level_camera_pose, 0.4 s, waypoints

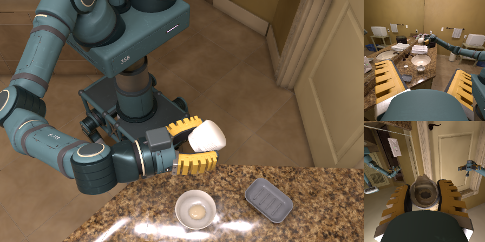R 49 515 309, 95 7 31, -31 1 95, 49. L 308 420 741, -55 7 -83, -83 11 55, 87. Camera 890, 1 82 57, 100 -2 0
R512629327595507531469501595049 L577605435445507417417511555087

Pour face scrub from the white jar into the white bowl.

R512675326595505531469500595040
